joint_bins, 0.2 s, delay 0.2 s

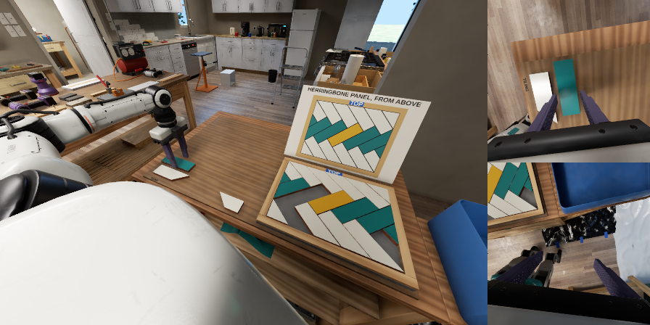R joints -14 126 33 119 -52 85 -137, 345 -293 252, 0 0 -100, 0 -100 0, 128. L joints 119 103 -119 91 84 -89 100, 301 619 42, 0 0 -100, 94 35 0, 58. Torso joints 398. Base. Head 46 42. Camera 128 60 493, 52 53 -67, 72 -70 0

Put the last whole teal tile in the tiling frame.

128 128 128 128 128 128 128 255 128 128 127 128 128 129 128 115 128 128 128 128 128 128
